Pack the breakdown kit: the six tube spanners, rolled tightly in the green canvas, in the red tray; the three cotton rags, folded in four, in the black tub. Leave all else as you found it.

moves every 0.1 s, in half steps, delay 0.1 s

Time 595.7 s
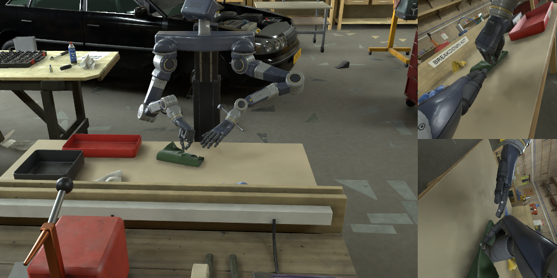C525 R470728695483586452594500467000t515540623i516554624m507545563r489543556l478542551e414717782 L507733708478597493565520573029t555396575i527357597m505347602r483355598l461377585e609665748

hold
hold
hold
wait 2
R497500503
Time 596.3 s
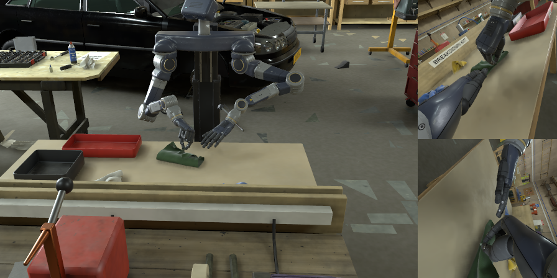C525 R470728695483586452594500467000t515540623i516554624m507545563r489543556l478542551e414717782 L507733708478597493565520573029t555396575i527357597m505347602r483355598l461377585e609665748

hold
hold
hold
hold
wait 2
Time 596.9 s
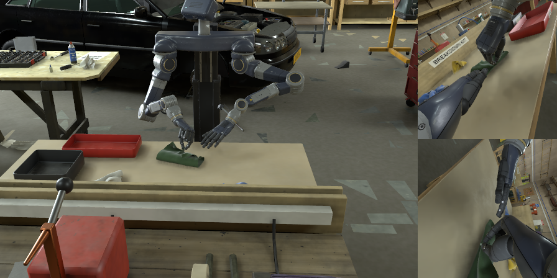C525 R470728695483586452594500467000t515540623i516554624m507545563r489543556l478542551e415717782 L507733708478597493565520573029t555396575i527357597m505347602r483355598l461377585e609665748

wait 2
R500494500 L497500503
R499488499 L495502506503500500500
R499486499503500500500 L492504509e492498488
R497484497504500498500 L491506510503500500500
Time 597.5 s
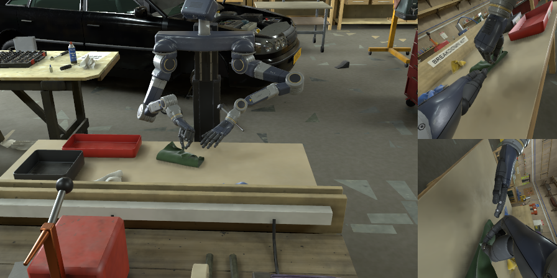C525 R470726695483586452594500467000t515540623i516554624m507545563r489543556l478542551e413716780 L506733709478597494565519574029t555396575i527357597m505347602r483355598l461377585e608665747

R497484497504500498500 L489506509504500498500
R498482496 L489506509
R498482496503500500500 L489506509501500499500
R498482496504500498500 L489506512504500498500
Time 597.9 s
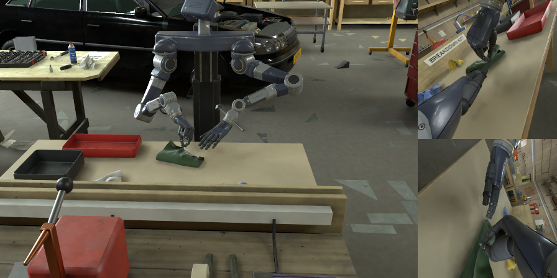C525 R469722693484588455594501467000t515540623i516554624m507545563r489543556l478542551e410714775 L504735711479598496565517574029t555396575i527357597m505347602r483355598l461377585e606666745

R498484496 L489506509504500498500
R496484496503500497500 L489506506504500498500
R497484494504500498500 L486506506506500497500
R497484494 L487504505506500497500
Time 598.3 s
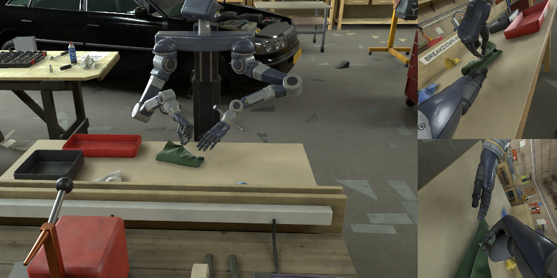C525 R469719692485589457594500467000t515540623i516554624m507545563r489543556l478542551e408711770 L502736712480598500565513575029t555396575i527357597m505347602r483355598l461377585e604667741

R495484493501500499500 L487504505504500498500
R495484493503500497500 L489504506506500500500
R495484493503500500500 L488506508507500498500
R498484493503500500500 L487506505506500497500
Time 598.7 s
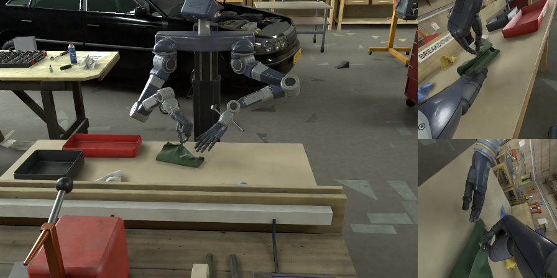C525 R468716690486590459594500467000t515540623i516554624m507545563r489543556l478542551e407708766 L499738713482598505565509575029t555396575i527357597m505347602r483355598l461377585e601667738

R497484492504500498500 L487506502
R495486490504500498500 L487506499
R495486490504500498500 L487506499
R495486490504500498500 L487506499
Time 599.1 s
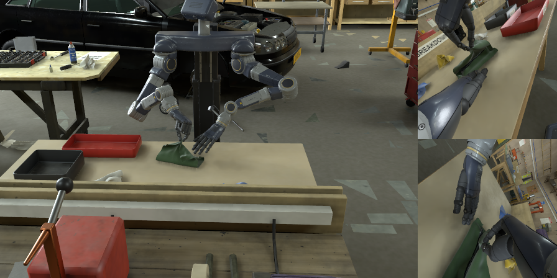C525 R467713688486592462594500467000t515540623i516554624m507545563r489543556l478542551e405705761 L496739713482598506566507575029t555396575i527357597m505347602r483355598l461377585e598668735

R495486490504500498500 L489506498
R495486490506500497500 L488506495
R497486494506500497500 L490504491
R498484496506500497500 L491500489
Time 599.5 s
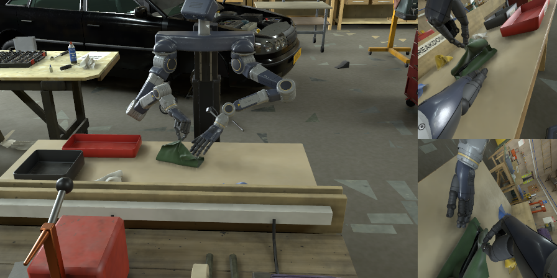C525 R466710686488593466594500467000t515540623i516554624m507545563r489543556l478542551e404702758 L494741711482598506566507575029t555396575i527357597m505347602r483355598l461377585e596670734

R500484500507500498500 L492498488
R499486501506500500500 L494498489
R499488501504500498500 L495498493
R500492503 L498498496
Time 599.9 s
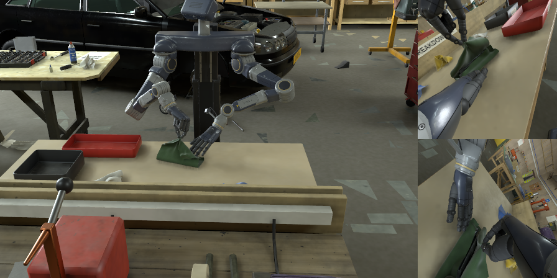C525 R466707686489595470594500467000t515540623i516554624m507545563r489543556l478542551e404700754 L492741709482598506566507575029t555396575i527357597m505347602r483355598l461377585e594669732

hold
hold
R501496501
hold
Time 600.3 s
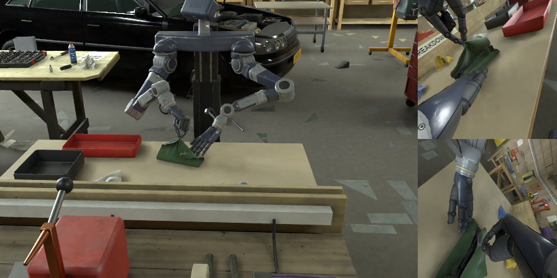C525 R466707686490595470594500467000t515540623i516554624m507545563r489543556l478542551e404700754 L492740708482598506566507575029t555396575i527357597m505347602r483355598l461377585e594669732

R500498503
hold
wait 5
L499500501
R500496503501500499500
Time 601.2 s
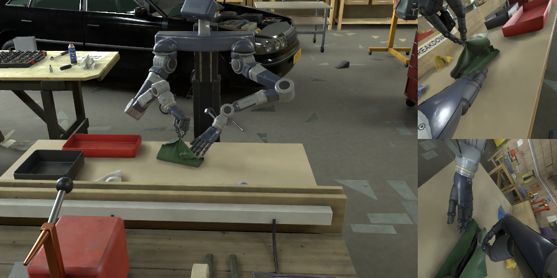C525 R466707686490595470594500467000t515540623i516554624m507545563r489543556l478542551e404700754 L492741708482598506566507575029t555396575i527357597m505347602r483355598l461377585e594669732

R500494503 L499498501
R501492501 L500498500
R503492503501500501500 L499498499
R502494504 Le494484489
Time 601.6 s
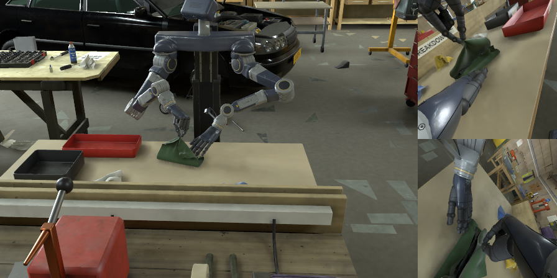C525 R466706686490595471594500467000t515540623i516554624m507545563r489543556l478542551e404699753 L492740708482598506566507575029t555396575i527357597m505347602r483355598l461377585e594669731

R500494503
R499494501501500499500 L499500501
R500492503 L497498500
R500492503
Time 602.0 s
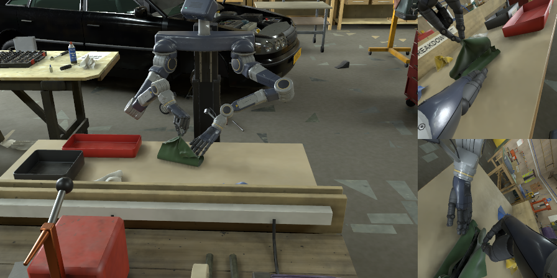C525 R466705686490596472594500467000t515540623i516554624m507545563r489543556l478542551e404698752 L491740708482598506566507575029t555396575i527357597m505347602r483355598l461377585e593667730

R500494503 L500498500501502499500
R502494504
L500500500500500500500
R500496503
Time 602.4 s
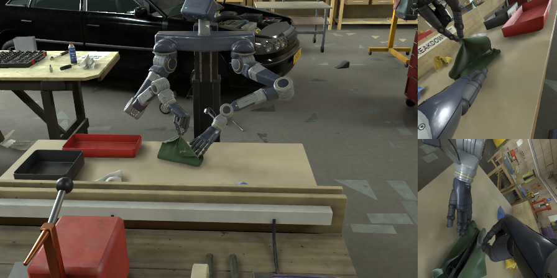C525 R467704686490596472594500467000t515540623i516554624m507545563r489543556l478542551e403698752 L491740707483598507566507575029t555396575i527357597m505347602r483355598l461377585e592666729

hold
hold
hold
Lm499500500
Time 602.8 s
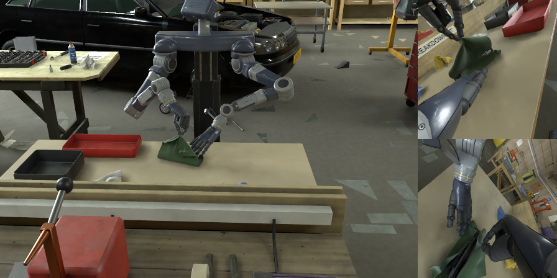C525 R466704686490596472594500467000t515540623i516554624m507545563r489543556l478542551e403698752 L491740707483598507566507575029t555396575i527357597m505347602r483355598l461377585e592667730

hold
hold
hold
hold
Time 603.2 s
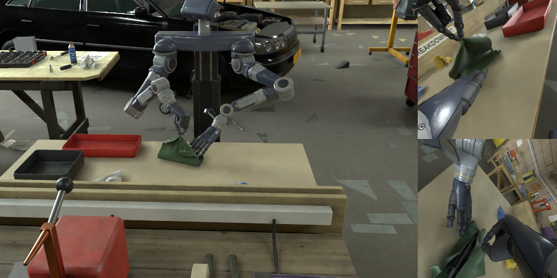C525 R466704686490596472594500467000t515540623i516554624m507545563r489543556l478542551e403698752 L491740707483598506566507575029t555396575i527357597m505347602r483355598l461377585e592667730

hold
hold
hold
Lm499499500
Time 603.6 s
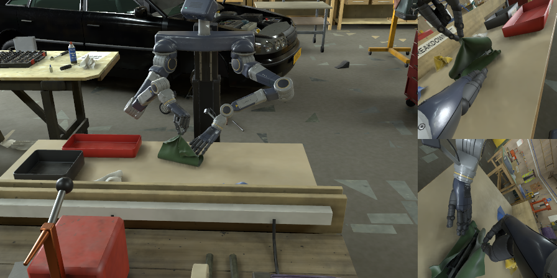C525 R466704686490596472594500467000t515540623i516554624m507545563r489543556l478542551e403698752 L491740707483598506566507575029t555396575i527357597m504347602r483355598l461377585e592666730

hold
hold
Lm499499499
Lm499499498
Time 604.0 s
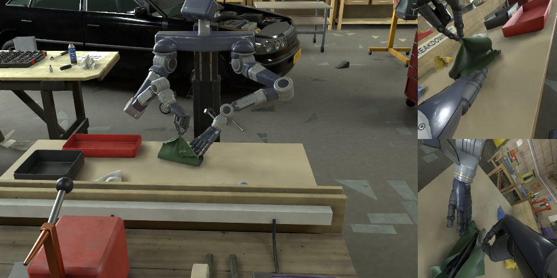C525 R466704686490596472594500467000t515540623i516554624m507545563r489543556l478542551e403698752 L491740707483598507566507575029t555396575i527357597m504346602r483355598l461377585e592666730

hold
Lm500498497
Lm500498498
Lm501499498
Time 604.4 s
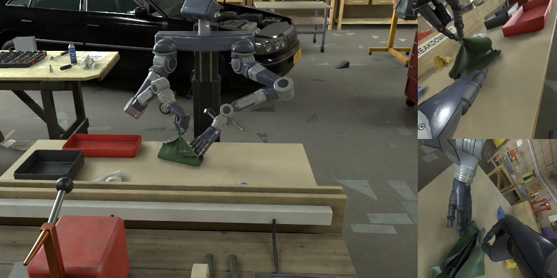C525 R466704686490596472594500467000t515540623i516554624m507545563r489543556l478542551e403698752 L491740707483598507566507575029t555396575i527357597m504347603r483355598l461377585e592666730

L499498504
R499498499501500499500 L498500509497500500500m500498497
R497500494 L496502516494500503500m500499499
R495500493503500500500 L497504521492500503500
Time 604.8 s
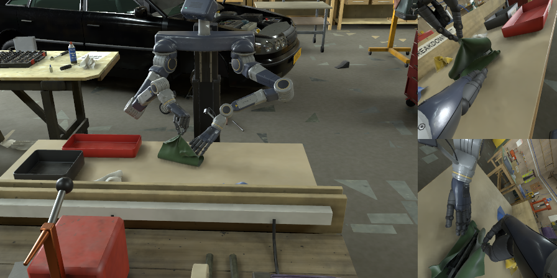C525 R466704685491596473594500467000t515540623i516554624m507545563r489543556l478542551e403697752 L491741709482598505566509575030t555396575i527357597m504346601r483355598l461377585e593669731

R497500492 L494502524492500503500m500501501
R497502492501500499500 L491500522493500502500
R495502493 L487500518494500503500
R497502494 L482500513494500503500
